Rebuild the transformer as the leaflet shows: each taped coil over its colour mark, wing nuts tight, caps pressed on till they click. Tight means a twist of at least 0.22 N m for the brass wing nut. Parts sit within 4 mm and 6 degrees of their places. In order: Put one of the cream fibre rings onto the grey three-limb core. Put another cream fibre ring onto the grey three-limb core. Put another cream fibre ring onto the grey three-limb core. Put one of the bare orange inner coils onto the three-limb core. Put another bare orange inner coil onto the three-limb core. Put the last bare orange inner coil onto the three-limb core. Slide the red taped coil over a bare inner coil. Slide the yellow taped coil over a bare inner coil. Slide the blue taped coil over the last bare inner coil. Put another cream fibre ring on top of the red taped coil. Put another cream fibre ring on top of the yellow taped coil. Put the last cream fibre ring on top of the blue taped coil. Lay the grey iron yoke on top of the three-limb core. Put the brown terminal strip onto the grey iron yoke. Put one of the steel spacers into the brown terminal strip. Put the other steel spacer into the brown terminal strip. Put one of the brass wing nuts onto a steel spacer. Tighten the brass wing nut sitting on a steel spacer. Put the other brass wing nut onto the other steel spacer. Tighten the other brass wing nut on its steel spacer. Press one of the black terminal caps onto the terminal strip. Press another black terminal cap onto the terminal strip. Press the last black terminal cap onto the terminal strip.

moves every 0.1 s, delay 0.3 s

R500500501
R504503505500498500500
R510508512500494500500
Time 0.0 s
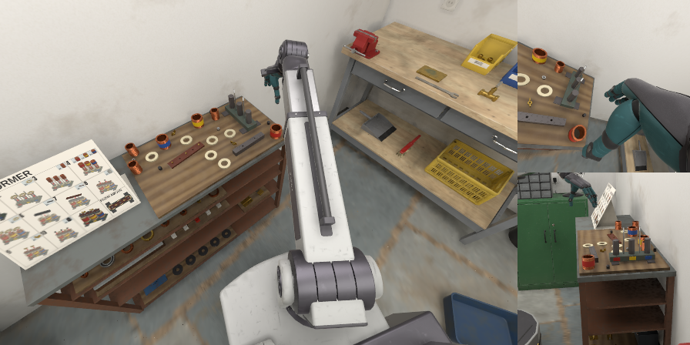C556 R512638438500600500468500595093t515490622i521603619m504605623r487605619l472601598e527593389

R518514520500489500500
R524518527500485500500
R528521532500483500500
R531523535500482500500
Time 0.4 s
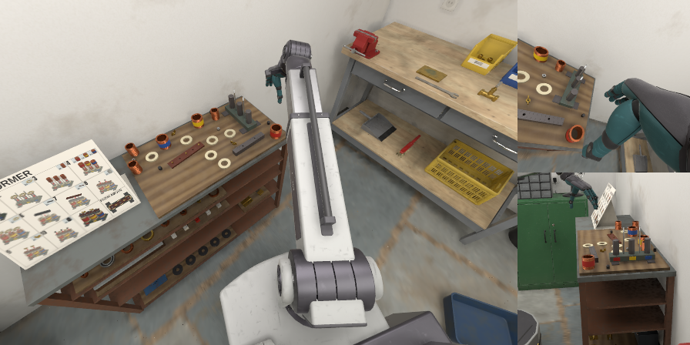C556 R517641443500600500459500591093t515490622i521603619m504605623r487605619l472601598e533595395

R530522534500483500500
R527520531500484500500
R523517526501486500500
R519514521501489500500
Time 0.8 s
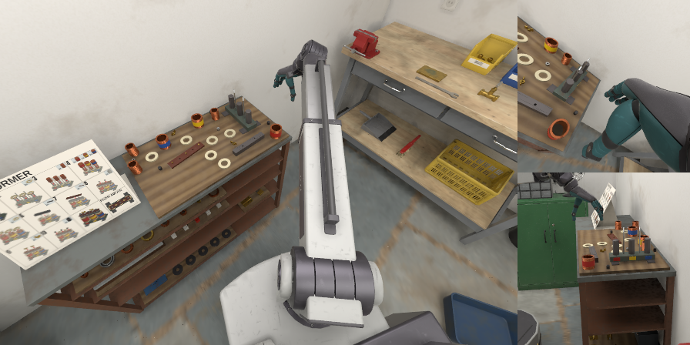C556 R529651458500600499436501577093t515490622i521603619m504605623r487605619l472602598e548603415

R514511516500492500500
R510507512500494500500
R505504507500496500500
hold
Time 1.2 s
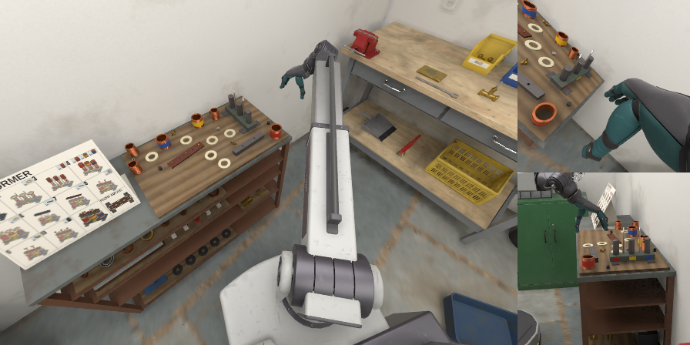C556 R538658467500600500423500564093t515490622i521603619m504605623r487605619l472602598e559609428

hold
R500500500
hold
hold
hold
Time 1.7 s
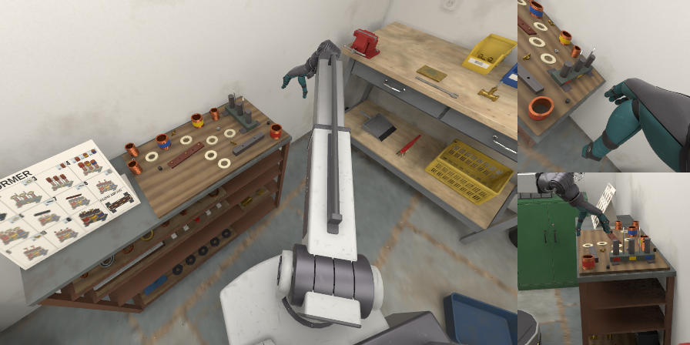C556 R539659469500600500421500561093t515490622i521603619m504605623r487605619l472602598e561609431

B501501500
B508506503
B519514508
B530522512
B538528514
B543532516
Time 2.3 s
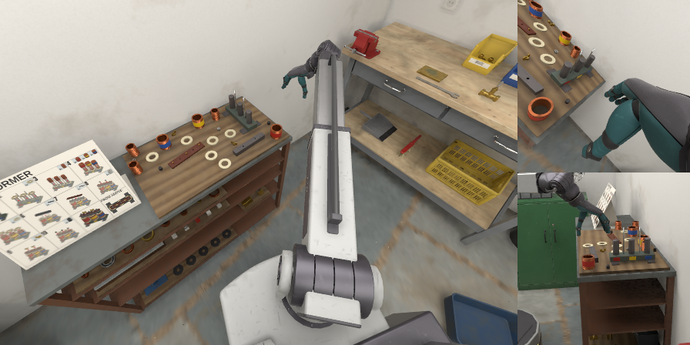C556 R536658470499600500420499561093t515490622i521603619m504605623r487605619l472601598e555610434

B543533517
B539530516
B532524513
B522517509
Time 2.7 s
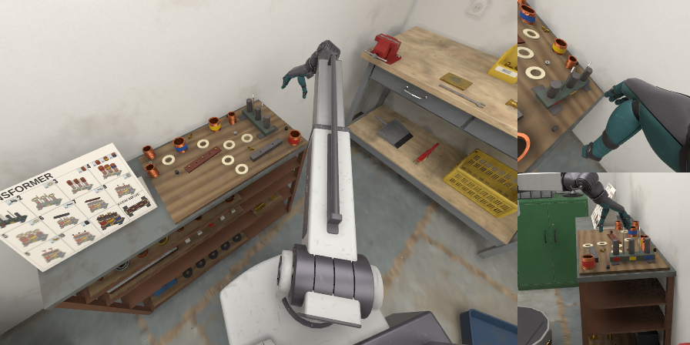C555 R532660475500600500420500560093t515490622i521603619m504605623r487605619l472602598e550611438

B511508504
hold
hold
hold
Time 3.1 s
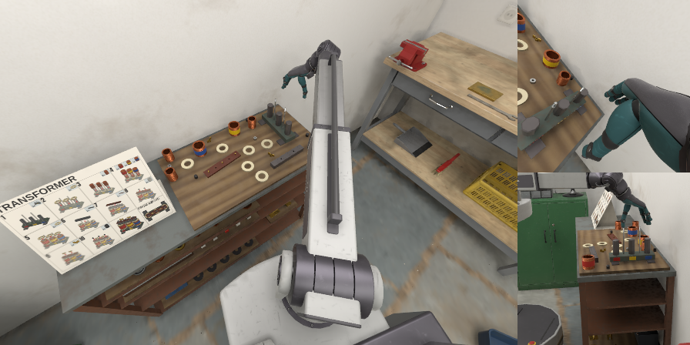C555 R536655473500600500420500560093t515490622i521603619m504605623r487605619l472602598e558605434

hold
hold
hold
R492497492t500501500i500499500m500499500r500499500l500499500
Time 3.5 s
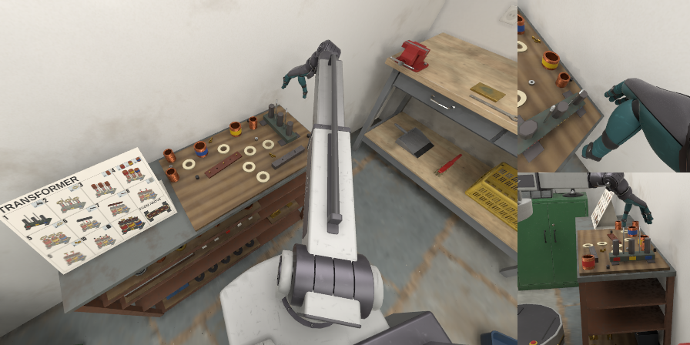C555 R537655472500600500420500560093t515490622i521603619m504605623r487605619l472602598e559606434

R482496483t500505500i500496501m500495500r500495500l500497502
R471503473500501500500t500508500i500493502m500492500r500492500l500495503
R462512466t500510500i500491503m500490500r500490500l500493504
R459519462t500511500m500489500r500490500l501493503
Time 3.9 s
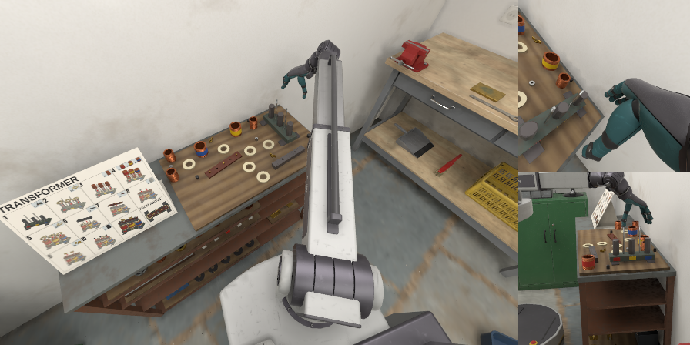C555 R535654469500600500420500560093t515491622i521603619m504605623r487605620l472601599e556605430

R459523462t500505500i500494501m500495500r500496500l500497502
R459525463t500504500i500497501m500495500r500496500l500497501
R459528463500501500500t500503500i500497501m500497500r500497500
R461530464i500497501
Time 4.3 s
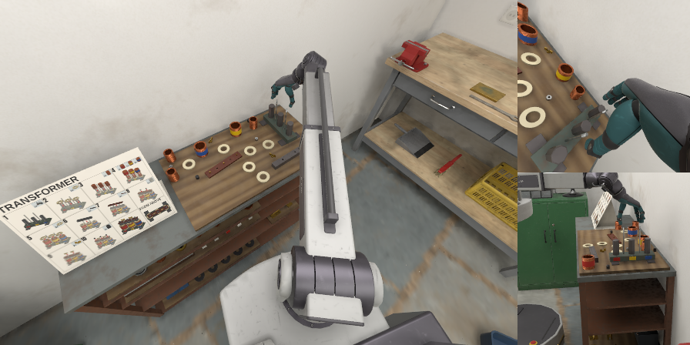C555 R519660454500600500421500561076t515502622i521594622m504593623r488593620l472593603e541612413

R463532465i500495501m500499500l500498501
R466534468t500508500i500492501m500498500
R470535472t500501500i499500500m500499500l500503499
R477533479t500504500i500499500m500498500l500501500
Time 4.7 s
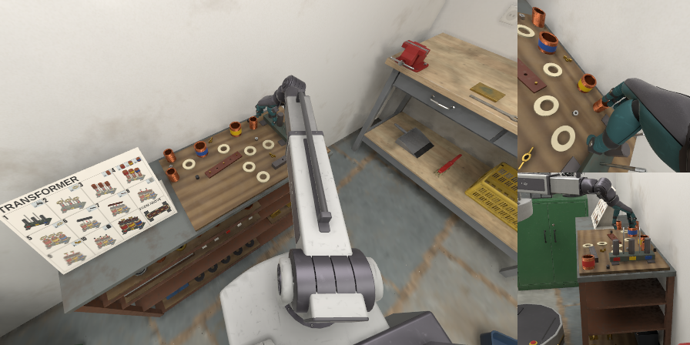C555 R502673437500600501421500562068t515506622i521589623m504589623r488590620l472591603e526623396

R484529486t500496500i500504500m500501500l500499500
R491524493t500497500
R496517497500501500500m500501500
R499509499l501499501
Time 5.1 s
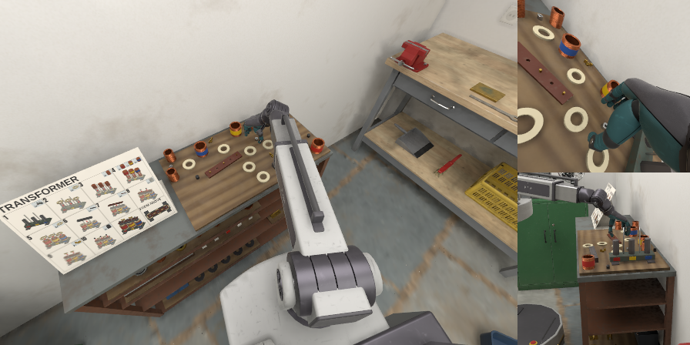C555 R490688425500600500421500562062t515510622i521586623m504588623r488590620l472592603e518635386

Rl501498501
Rl501499501
Rl500501500
hold
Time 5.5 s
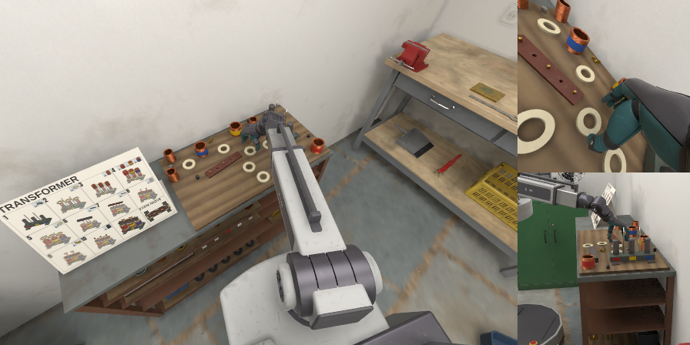C555 R488694423500600501422500562067t515507622i521589623m504589623r488590620l472589604e517639385

hold
hold
hold
R500500501
R500500502
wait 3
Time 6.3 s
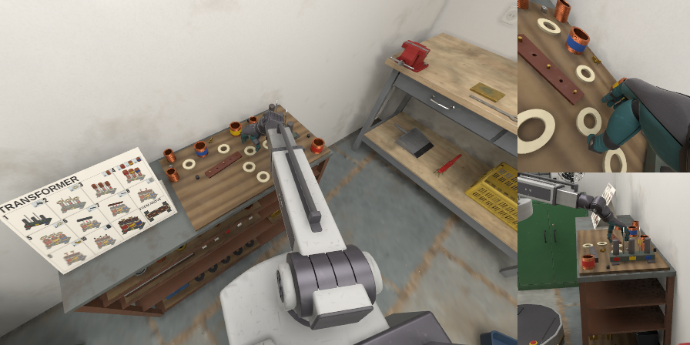C555 R488694424500600500422500562067t515506622i521589623m504589623r488590620l472590604e517639385

R500501500
R500503499
R499505499
R499506499499500501500
R499505499
R500505499
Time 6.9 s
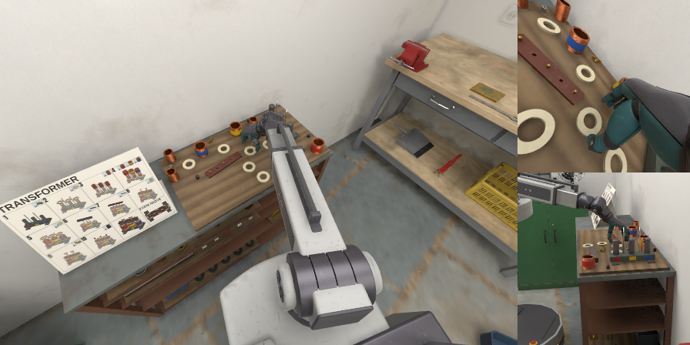C555 R488695423500600500422500562067t515506622i521589623m504589623r488590620l472590604e516640385

R500505499
R500505499
R499505499
R499506499
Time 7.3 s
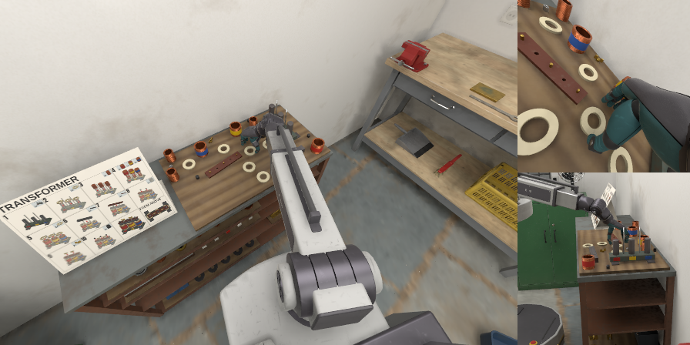C555 R488697422500600500422500562067t515506622i521589623m504589623r488590620l472590604e517642385

R500506500
R500505501
R500505501
R501506500
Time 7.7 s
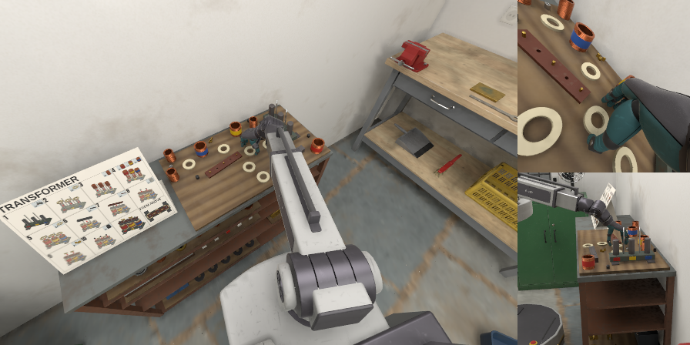C555 R487700422500600500422500562067t515506622i521589623m504589623r488590620l472590604e516644384

R501506500
R500500501
hold
hold
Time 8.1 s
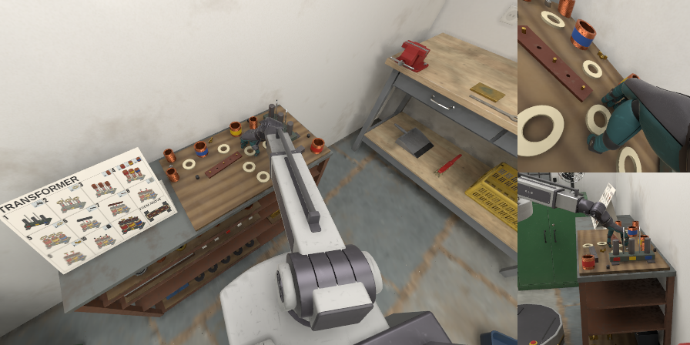C555 R488701422500600499422500562067t515507622i521589623m504589623r488590620l472590604e516645385

hold
hold
hold
Rt500503500i500497500m500497500r500498500l500497501
R500501501t500507500i500494500m500493500r500494500l500494502
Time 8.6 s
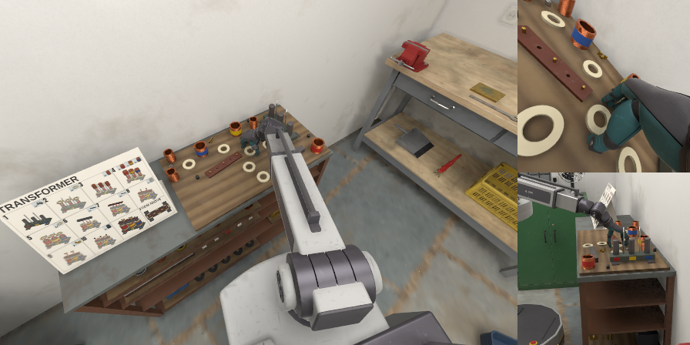C555 R487701422500600500422500562067t515506622i521589623m504589623r488590620l472590604e516645385

Rt500510500i500491500m500490500r500491500l500491502
Rt500511500i500495500m500493500r500489500l500491502
Rt500509500i500495500m500495500r500496500l500497501
Rt500501500i500499500m500499500r500496500l500499500
Rt500498500r500496500l500497501
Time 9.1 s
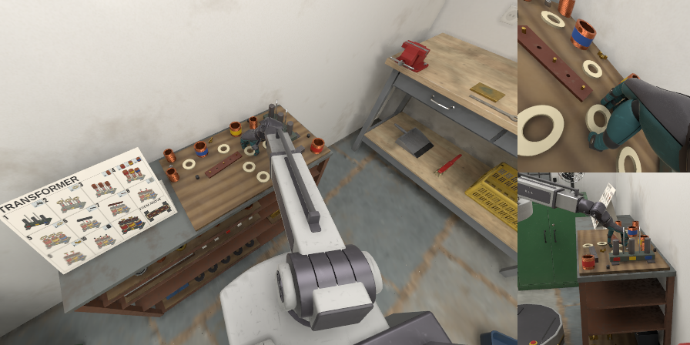C555 R487701422500600499422500562053t515512622i521581623m504580623r488581620l472581606e516645385

Ri500499500
hold
Rt500502500i500496500m500496500r500496500l500496500
hold
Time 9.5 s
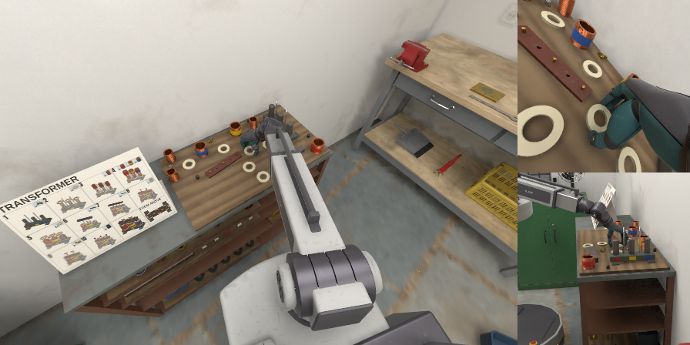C555 R487701422500600499422500562054t515512622i521580623m504580623r488576620l472578607e516645385

hold
hold
hold
hold
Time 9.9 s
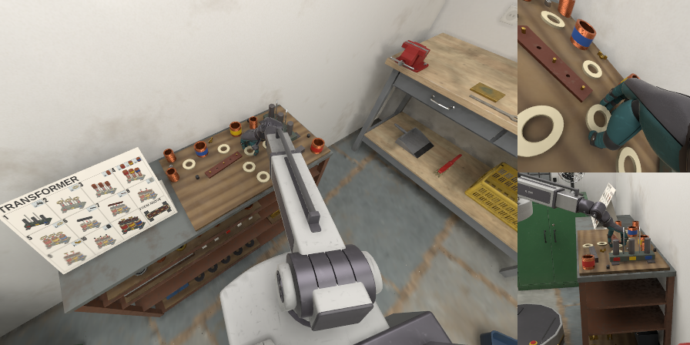C555 R487701422500600500422500562052t515512623i521579623m504579624r488572620l472574607e516645385

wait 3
R501494500500501500500
R501487500500503500500
R502484502500510500500
R506483503500517500500
R512478506501522500500
R518473509501526500500
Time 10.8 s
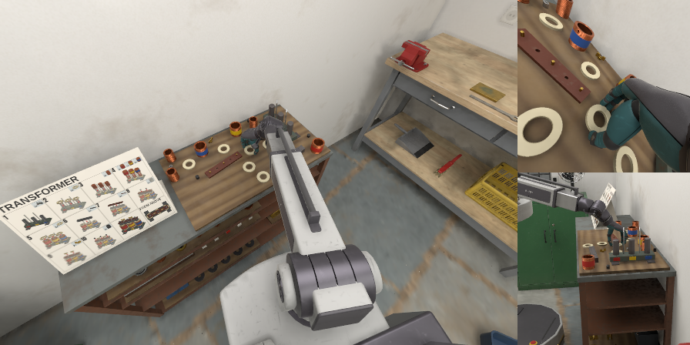C555 R488697422500600499425500566052t515512623i521579623m504579624r488572620l472574607e516641383

R524470512500528500500
R529467515500528500500
R534466517500527500500
R537466518500527499500
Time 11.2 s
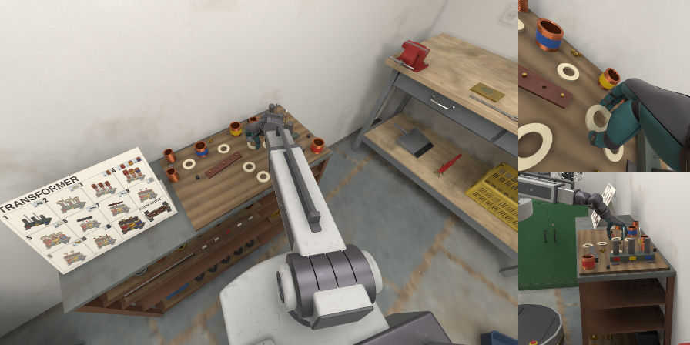C555 R494687425499600500453500588052t515512623i521579623m504579624r488572620l472574607e516631379

R538467519500528499500
R538468519500528499500
R538470518500528499500
R536473517500528499500
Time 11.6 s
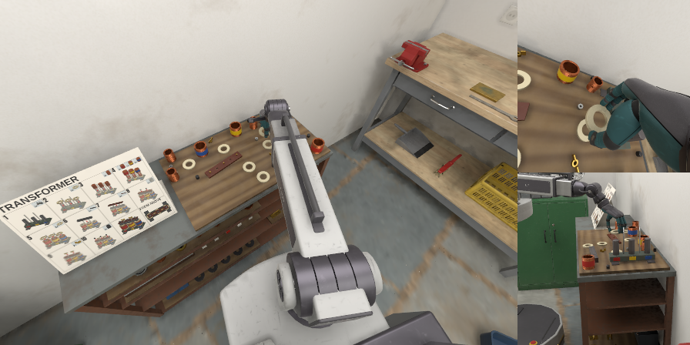C555 R509672433499600500493500600052t515512623i521579623m504579624r488572620l472574607e520619382

R532478516500528499500
R528484515500527499500
R523491512500527499500
R518498509500527499500
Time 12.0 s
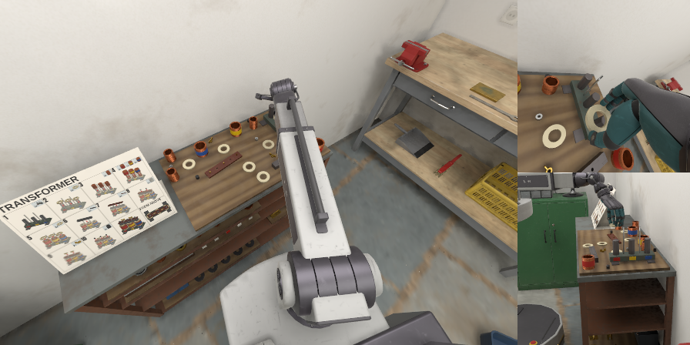C555 R525659440499600500535500594052t515512623i521579623m504579624r488572620l472574607e522609390

R511508506499522499500
R504518504499515499500
R501526502500508499500
R500530501
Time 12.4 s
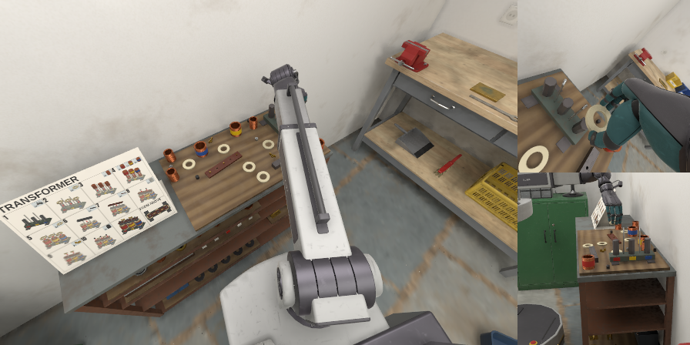C555 R534656445499600501569500572052t515512623i521579623m504579624r488572620l472574607e521608399

R500526500
R500517501
R500508501
hold
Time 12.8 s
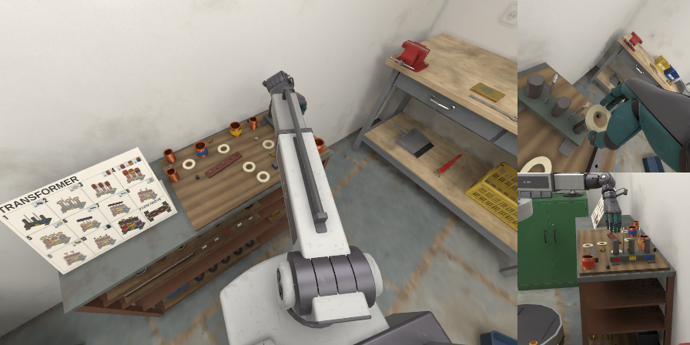C555 R535668445500600501577500564052t515512623i521579623m504579624r488572620l472574607e519618400

hold
R500500500
hold
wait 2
R501501501
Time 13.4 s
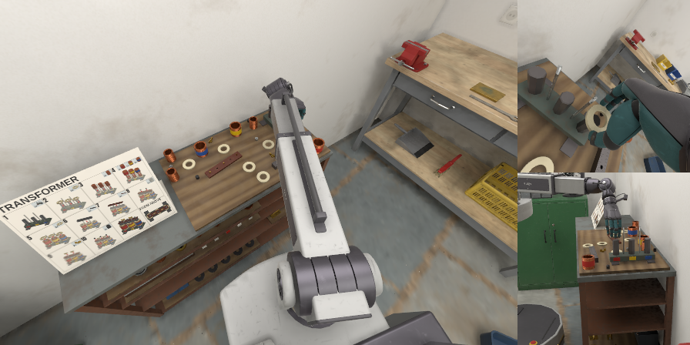C555 R534671445500600501576500565052t515512623i521579623m504579624r488572620l472574607e519620400

R501503501
R501505501
R501505501
R501504501
R501504501
R501505500
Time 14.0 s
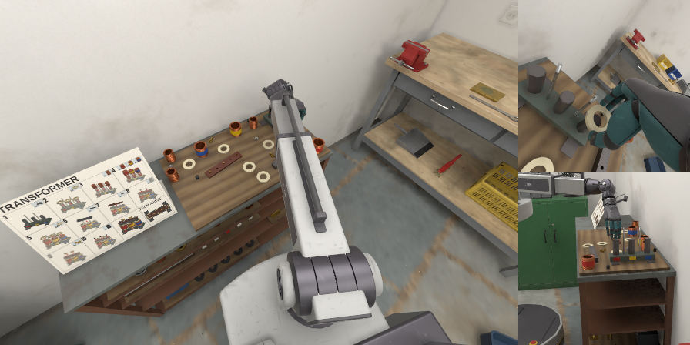C555 R535673446500600500576500565052t515512623i521579623m504579624r488572620l472574607e520621400

R501505500
R500504501
R500504501
R500505501
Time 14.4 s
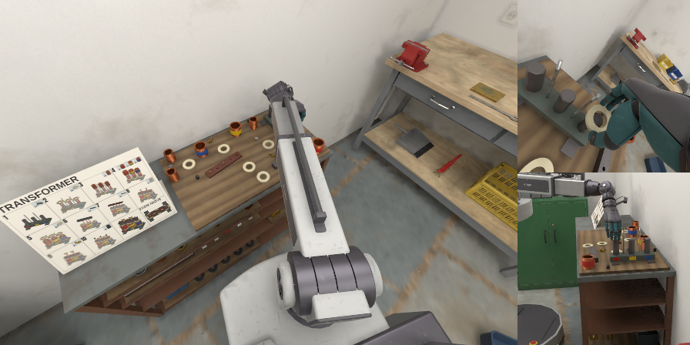C555 R535675446500600501576500565052t515512623i521579623m504579624r488572620l472574607e520623400

R500505500
R500504500
hold
hold
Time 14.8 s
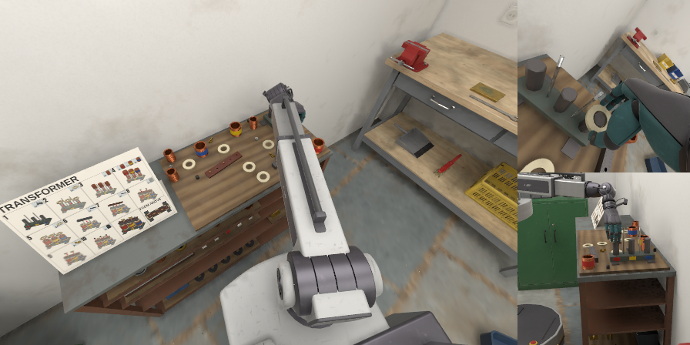C555 R535677446500600501576500565052t515512623i521579623m504579624r488572620l472574607e520625400

hold
R500511501
R500522501
R500525501
R500525500
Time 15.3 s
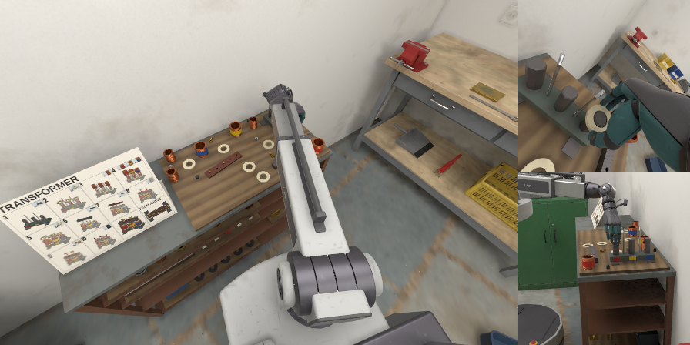C555 R535678446500600501576500565052t515512623i521579623m504579624r488572620l472574607e520627400

R500522500
R500517500
R500511501
R500508501
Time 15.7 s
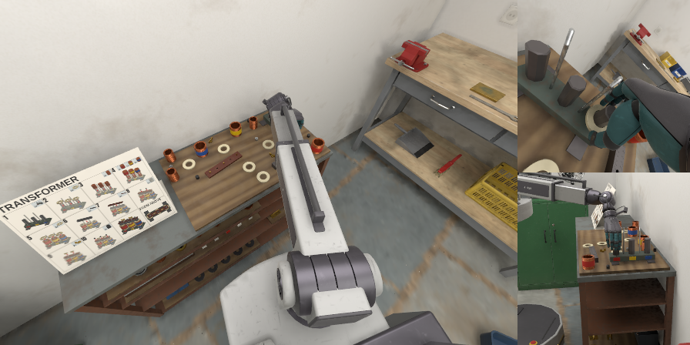C555 R535689446500600500576500565052t515512623i521579623m504579624r488572620l472574607e520636401

R500504500
hold
hold
hold
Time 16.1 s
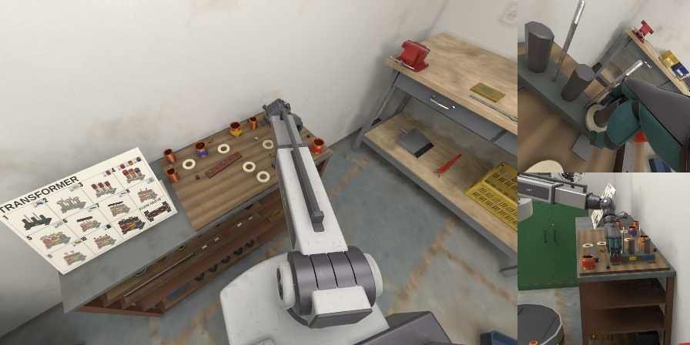C555 R535694446500600501576500565052t515512623i521579623m504579624r488572620l472574607e520639401

Rt499501500i500499500m500499500
Rt500501500i500501500m500501500
R500500501t500499500r500501500l500501500
Ri500501500m500501500
Rt500498500i500501500m500501500r500502500l500502500
Rt500498500i500502500m500501500r500502500l500502500
Rt500495500i500505500m500505500r500506500l501504500
Rt500494500i500508500m500509500r500511500l501508499
Rt500497499m500507499r500513500l500510498
Rr500511500l500509498
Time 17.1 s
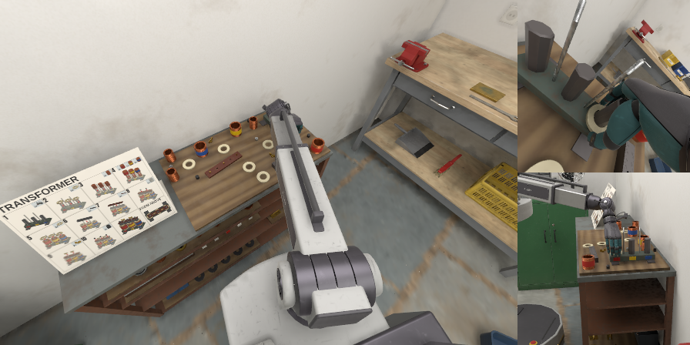C555 R535694446500600501576500565058t515509623i521582623m504582624r488575620l472577607e520639401

Rl500507498
Rt500501500
hold
hold
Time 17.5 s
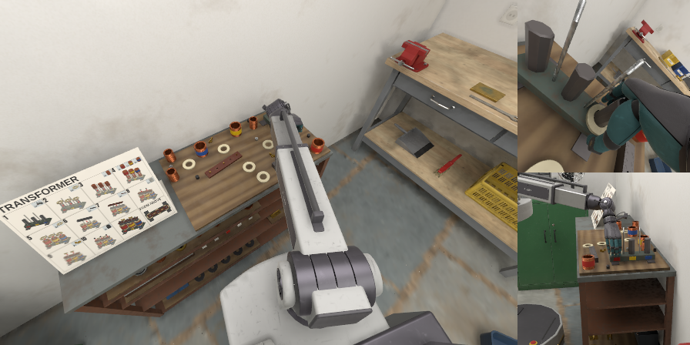C555 R535694446500600501576500565068t515506622i521589623m504589623r488589620l472587605e520639401

R501494500
R501485500
R499474499500498500500
R498464497500495500500
R495457489500492500500
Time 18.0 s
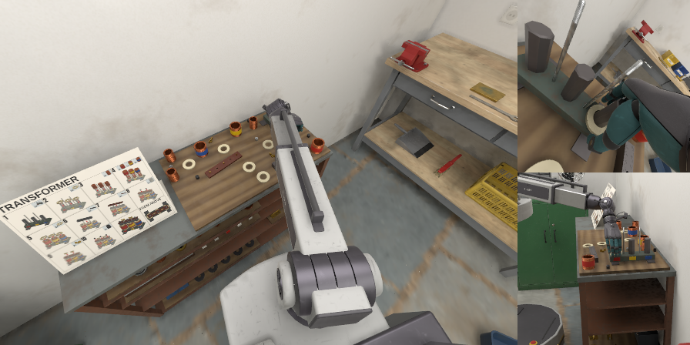C555 R535691446500600501576500565067t515506622i521589623m504589623r488589620l473589604e520636401

R489455477499488500500
R479462469499484500500
R469475466500481500500
R464498474500480500500
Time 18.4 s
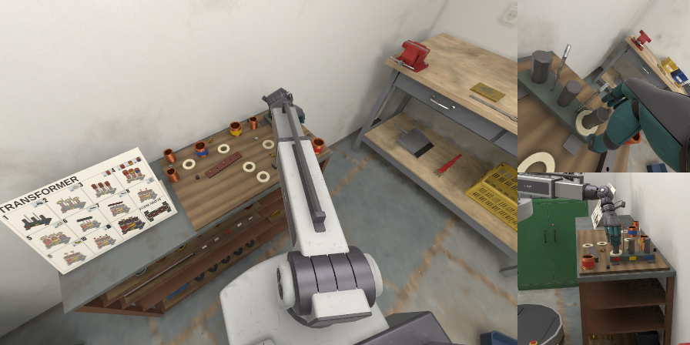C555 R534675442500600501570500572067t515506622i521589623m504589623r488589620l473589604e520621393

R463525491499481500500
R469541504499483501500
R479547510499486501500
R489545509500490501500
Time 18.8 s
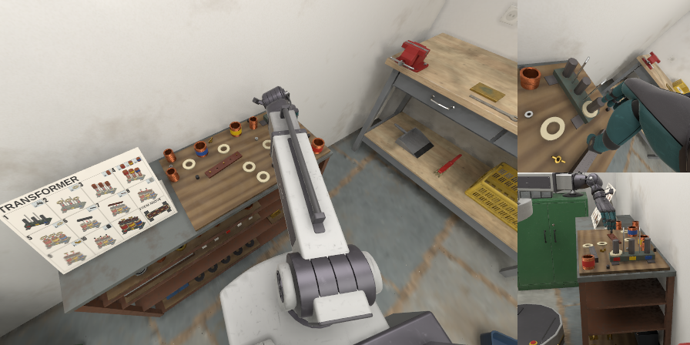C555 R520668429501600501547499588067t515506622i521589623m504589623r488589620l473589604e514619379

R494539507500493501500
R497530504500495500500
R499522502500497500500
R500513501500498501500
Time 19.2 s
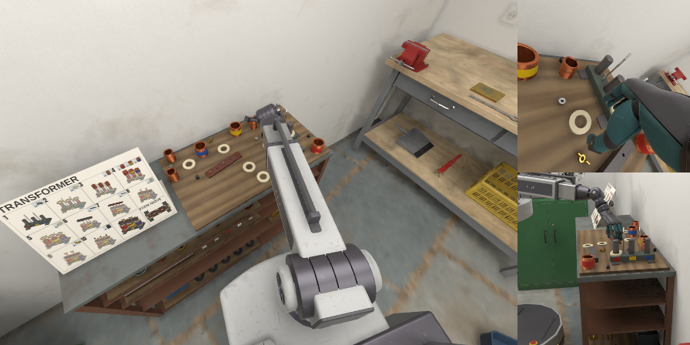C555 R512687432500600500529500596067t515506622i521589623m504589623r488589620l473589604e513634381

R501506501
R501502501500500500500
hold
hold
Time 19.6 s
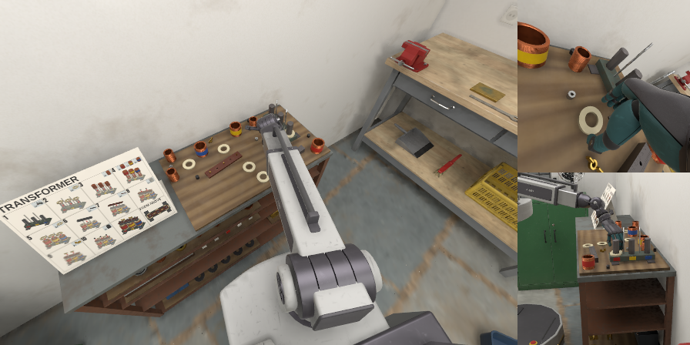C555 R511695433500600500525500597067t515506622i521589623m504589623r488589620l473589604e513640382

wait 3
R497506501
R494512502
R495512502
R498510501
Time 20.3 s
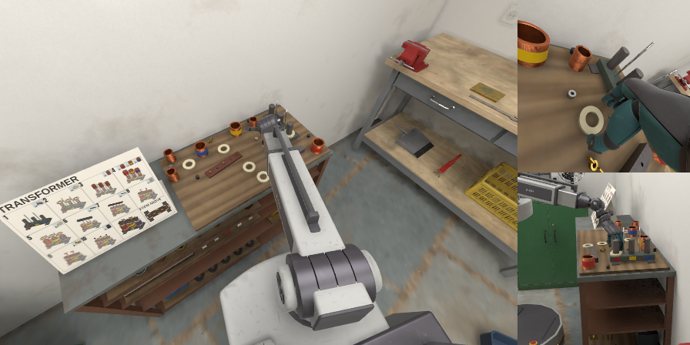C555 R511696433500600500525500597067t515506622i521589623m504589623r488589620l473589604e513641382

R500507501
R500505501
hold
hold
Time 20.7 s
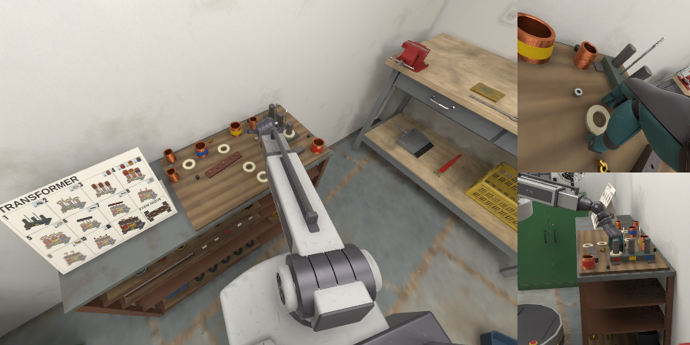C555 R509701433500600500525500597067t515506622i521589623m504589623r488589620l473589604e512644382

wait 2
Rt500502500i500499500m500498500l500499501
Rt500505500i500495500m500495500r500496500l500496501
R500502500t500509500i500492500m500491500r500493500l500493502
Rt500512500i500490500m500489500r500490500l500490502
Ri500495500m500495500r500491500l500493502
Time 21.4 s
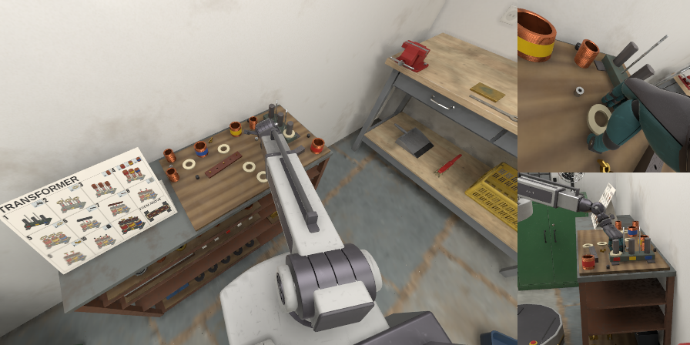C555 R509701433500600499525501597065t515507622i521587623m504587623r488589620l473588605e512645383

R501502502i500495500m500496500r500496500l500499500
Rt500499500i499500500m500501500r500496500l500499500
Rm500500499r500497500l500497500
hold
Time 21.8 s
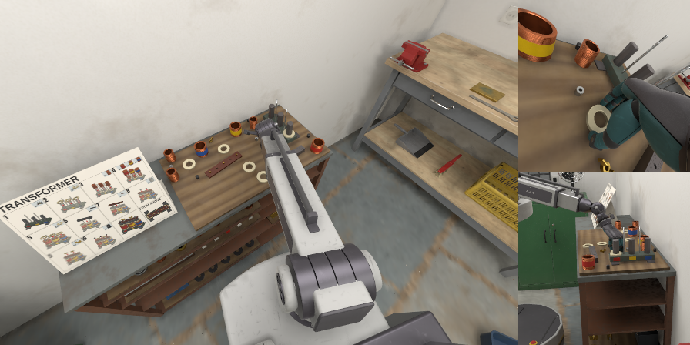C555 R509701433500600499525501597052t515512622i521579623m504579623r488578620l472579607e512645383

Rt500502500i501497500m500497500r500496499l500495501
Ri501497500l500497501
hold
hold
